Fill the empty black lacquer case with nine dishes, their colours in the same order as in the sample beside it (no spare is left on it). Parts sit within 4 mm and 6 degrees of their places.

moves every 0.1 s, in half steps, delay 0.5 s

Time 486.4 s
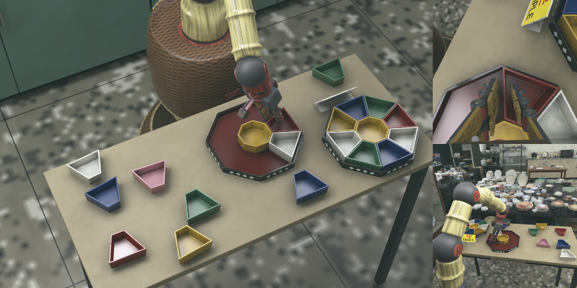C552 R544899590528593525576495435022e503778659

R551474566504556504500
R557482573504564502500
R557490573504568502500
R557494573504568502500
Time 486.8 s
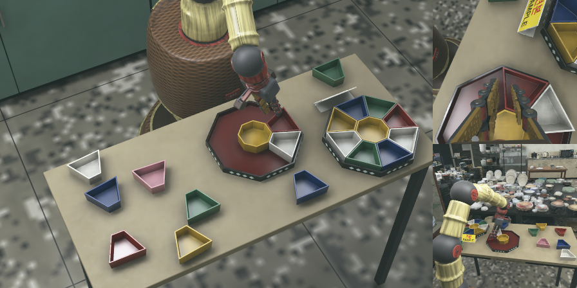C552 R543888591529593523571495429022e502774666

R557496573506570502500
R557498573506570500500
R557500571506568500500
R557500571506568500500
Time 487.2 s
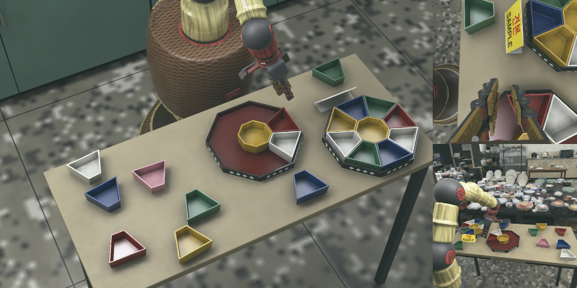C552 R555885604534593511534499406022e500769683

R555502567506566500500
R553506562506562498500
R546512552506550498500
R538520540504534498500
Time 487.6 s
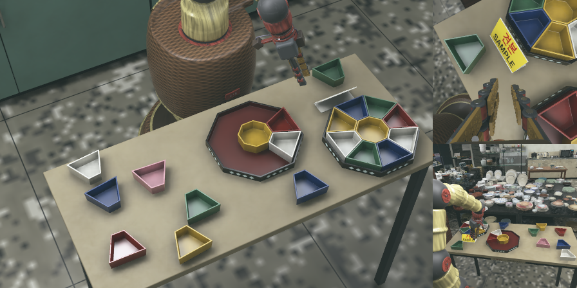C552 R565885617535594498491501400022e498767696

R527526519502520498500
R516528505
R504518498502502498500
hold
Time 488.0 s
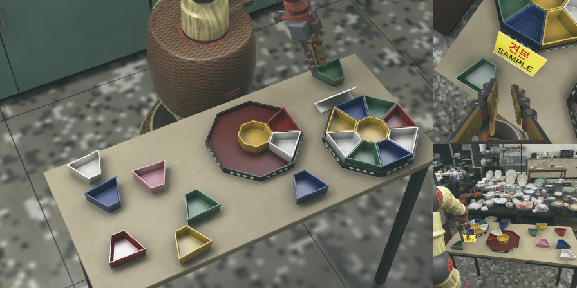C552 R578887631530594485446504416022e495765704

hold
hold
hold
hold
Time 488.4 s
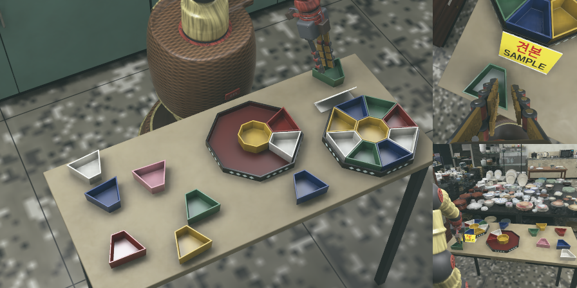C552 R583892634528594483438505421022e498766702

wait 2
R496496498
hold
R498498500
hold
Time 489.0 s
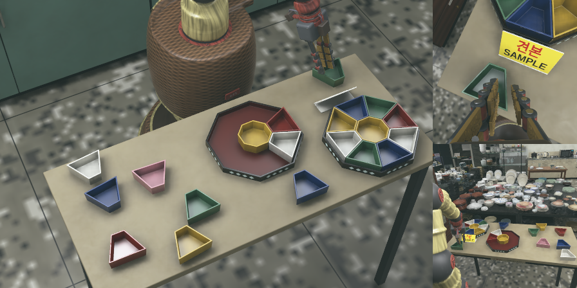C552 R582893634529594484438505421022e499766702

hold
R498502500
R500506498
R500508498
R502506498
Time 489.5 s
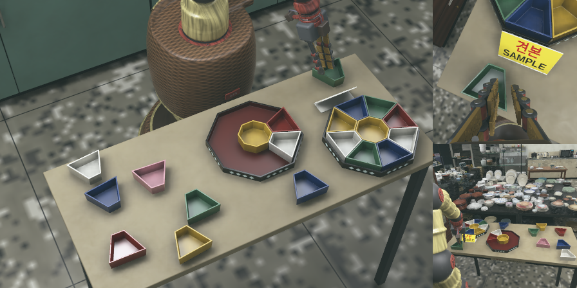C552 R582893633529594484438505421022e499766701

R500506500
R500508500
R500508500
R500508498500502500500
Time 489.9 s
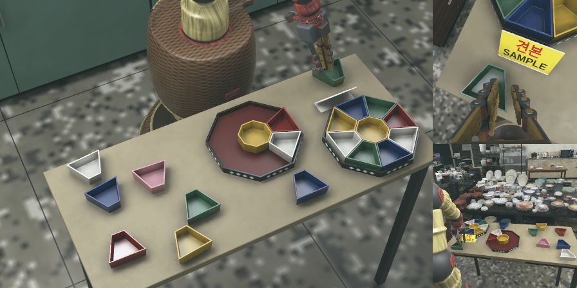C552 R583894633529594484438505421022e499766701

R500506498
R500506498
R502506500
R502508500
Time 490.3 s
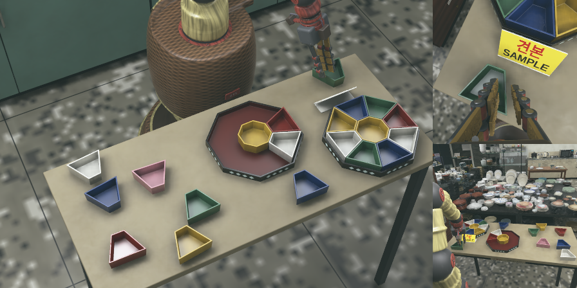C552 R583896633529594484438505421022e501767700

R500508498
R500506498
R500506498
R502506498
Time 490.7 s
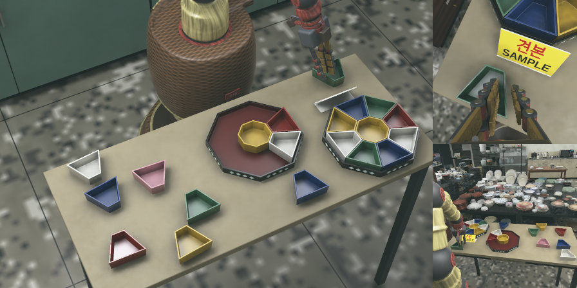C552 R584898632528594484438505422022e502767698

R500508498
R500506500
hold
hold
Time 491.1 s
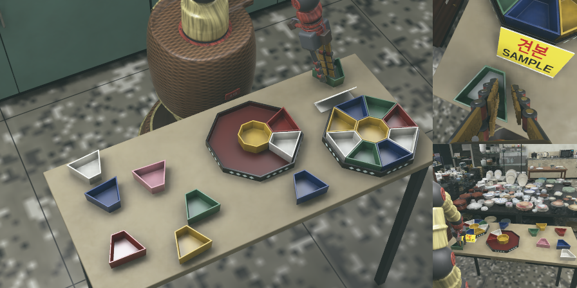C552 R585901632529594484438505422022e504768697

R498496500500500500478
hold
hold
hold
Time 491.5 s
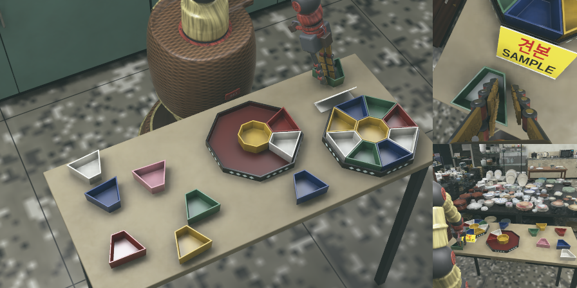C552 R585902632529594484438505422022e505768696

hold
hold
hold
hold
hold
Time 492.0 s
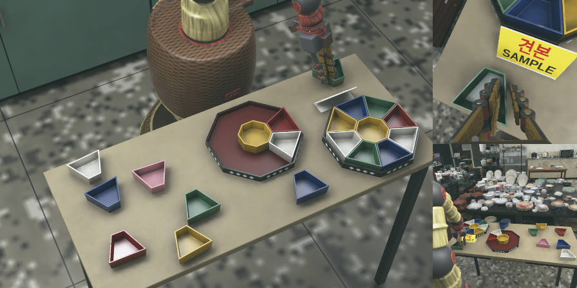C552 R585902632528594484438505422011e506768695

hold
hold
hold
R496474500
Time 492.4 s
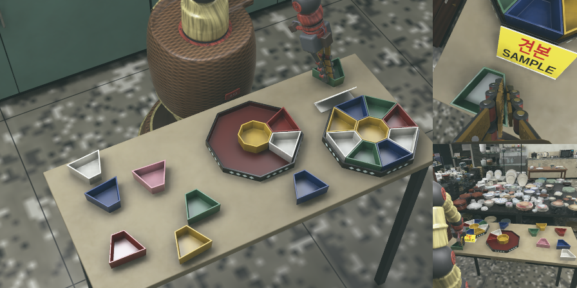C552 R585902632528594484438505422003e506768695

R496450500
R496426500
R490422498
R471430483500506500500
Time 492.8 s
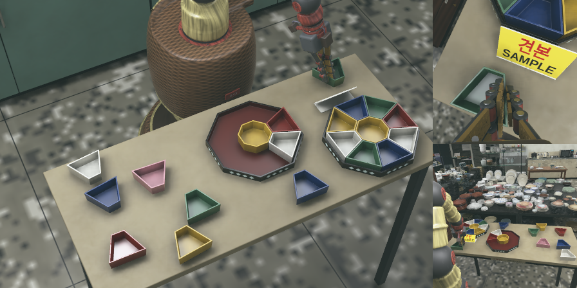C552 R585902632528594484438505422003e506768695

R445446466500516500500
R420464450500530500500
R403476440500542500500
R395486433500550502500
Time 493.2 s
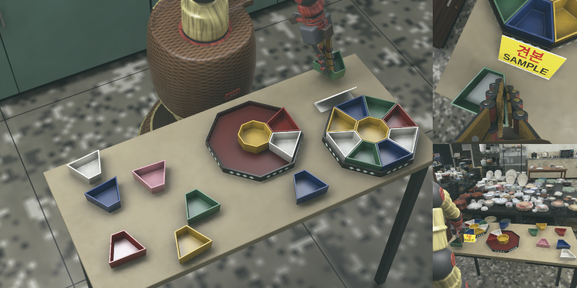C552 R585892632528594483438505422003e501767699

R393494433498552502500
R393498433498550504500
R391500435498550502500
R393504435498550502500
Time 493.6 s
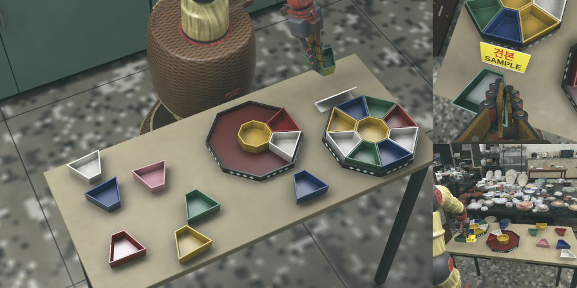C552 R573883624526594480427506432003e494765705

R395512437498550502500
R410522444498540504500
R430528457498526502500
R457528474498512502500
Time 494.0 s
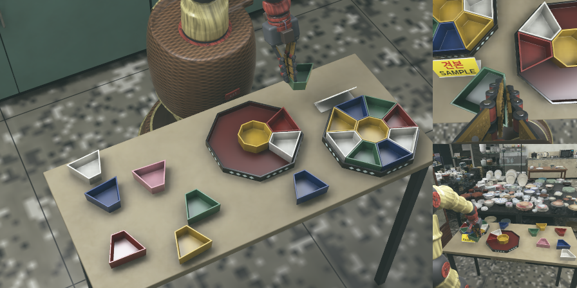C552 R551881611517594472408505461003e491765708

R478522489
hold
R498502502500502500500
hold
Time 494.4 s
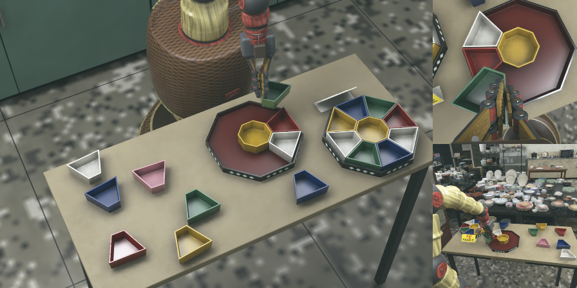C552 R531886598507594468400504491003e493765704

hold
hold
R498502500
R498506500500498498500
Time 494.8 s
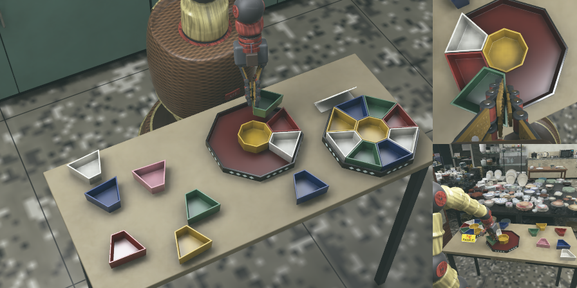C552 R528889597506594467400504493003e494766702

R498508500
R498508500500500496500
R498508500
R498508498
R500508498500498500500
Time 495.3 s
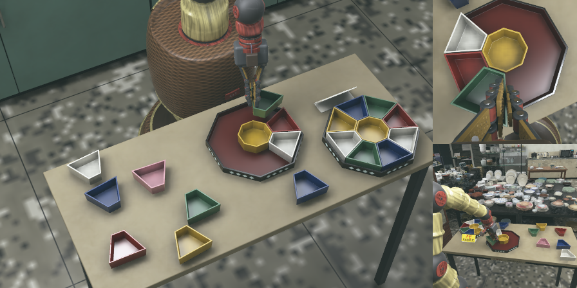C552 R528890597506594467400504493003e494766701

R500508498
R500508498
R498506498500500498500
R498506498
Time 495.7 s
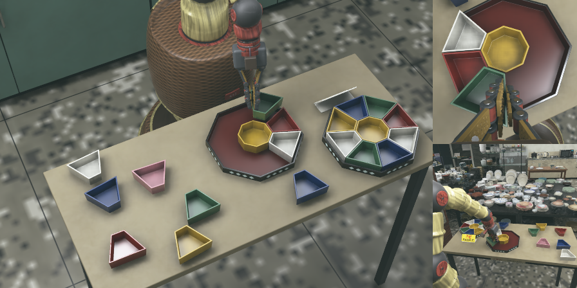C552 R528892596507594467400506494003e495766699

R498506500
R498508500
R498508500
R500508500
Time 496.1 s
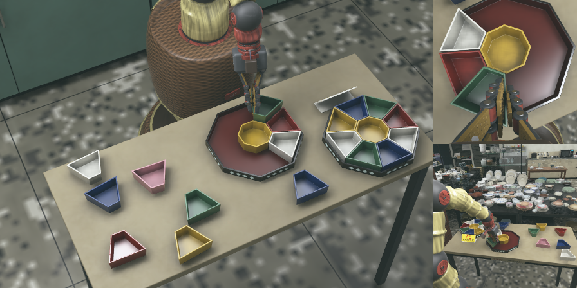C552 R528895595508594468400505493003e495766698

R500508502
R498508502
R498508502
R498508502
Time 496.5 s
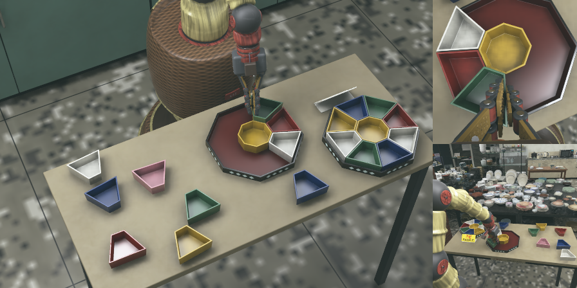C552 R528897595508594468400506493003e496767696

R500508502500500500516
hold
hold
hold
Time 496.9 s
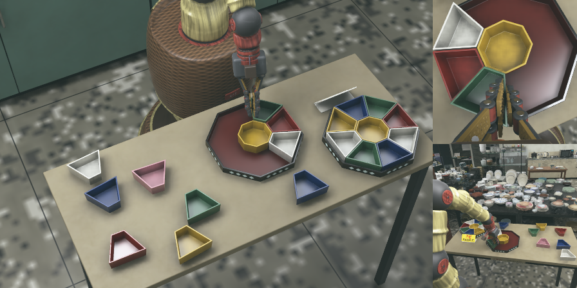C552 R528899595508594468400506493003e496767694

hold
hold
hold
hold
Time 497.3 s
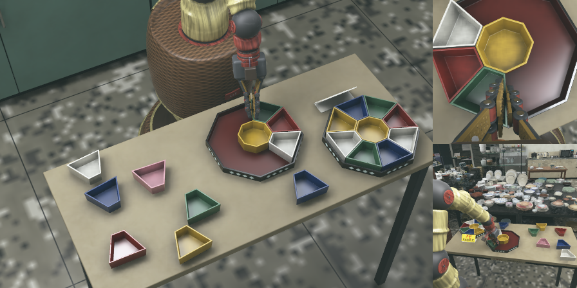C552 R528901595508594468400506493003e497768693

hold
R496472510
R493448516
R498434510
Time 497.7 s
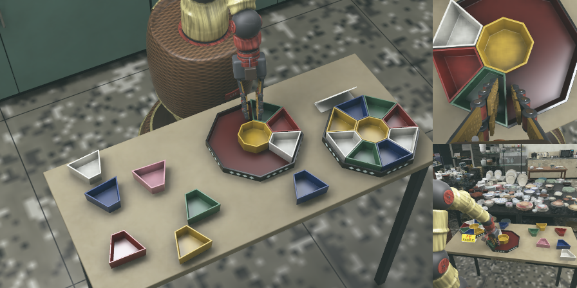C552 R528901595508594468400506493022e497768693

R506442492
R524456453500500500500
R540468416498502500500
R549480392
R551488386496502500500
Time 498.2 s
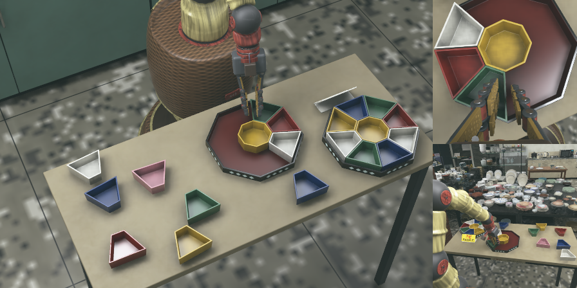C552 R528894597508594467400506493022e494766700

R551492384494500500500
R551494384494500500500
R551498382494502500500
R551506384494502500500
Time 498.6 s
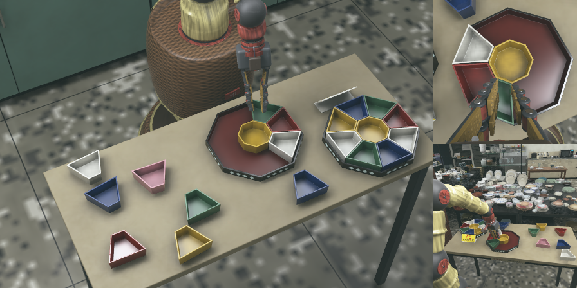C552 R532887588508594467400506493022e497766695

R547514388
R540522402494500498500
R525526431
R512522462
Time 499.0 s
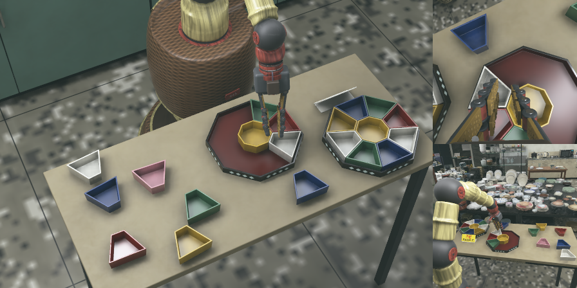C552 R543886564507594465400505494022e505771674

R503510488
hold
hold
hold
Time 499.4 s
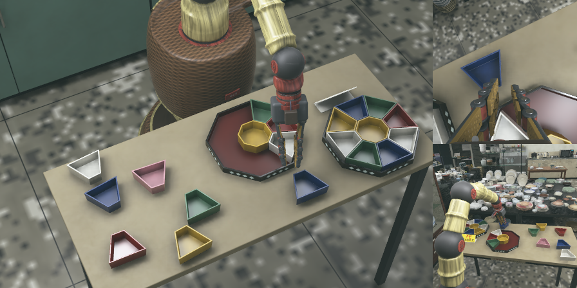C552 R553890539507593464400505495022e514782652

R500498500
hold
hold
R500496502
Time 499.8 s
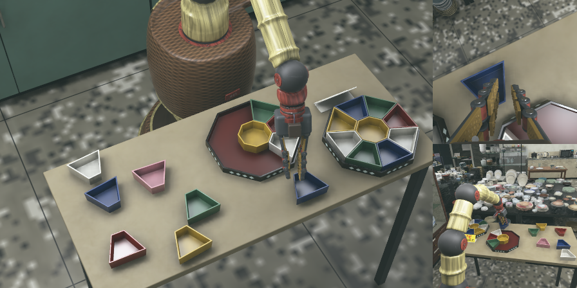C552 R554893536507592462400505495022e514783651

hold
hold
R500498502
R500502500
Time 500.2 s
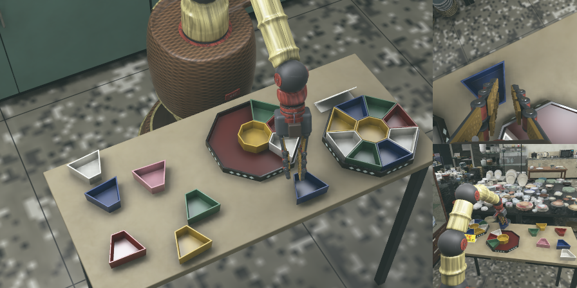C552 R554893536507592462400505495022e514783651

R500506498
R500508496
R500508496
R500506498
R500506498
R500506498
R500508498
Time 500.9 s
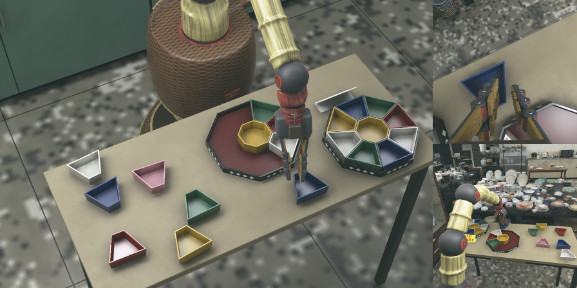C552 R554894535507592462400505495022e515783650

R500508498
R500506498
R500506498
R500506498
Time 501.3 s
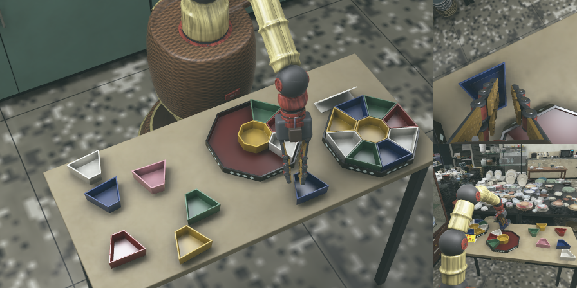C552 R555896534507592462400505495022e515785649

R500508498
R500506496
R500506498
R500506498
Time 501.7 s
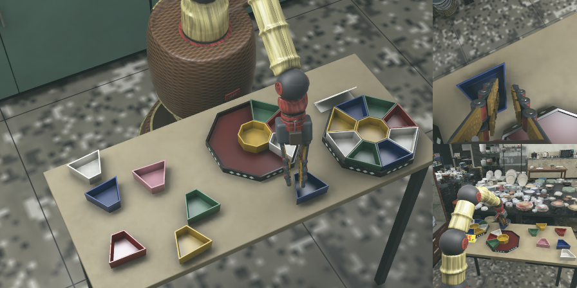C552 R555898533507592462400505495022e516786647

R500506498
R500504498
hold
hold
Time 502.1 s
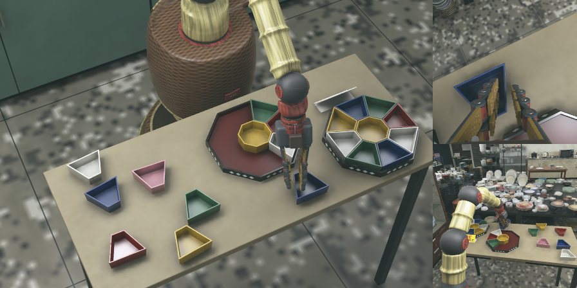C552 R555900532507592462400505495022e516787646

R498496502498500500478
hold
hold
hold
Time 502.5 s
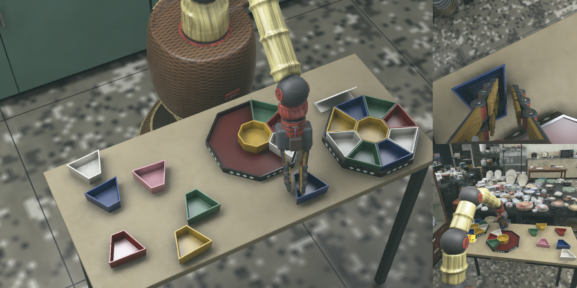C552 R555902532507592462400505495022e516788645

hold
hold
R500496502
hold
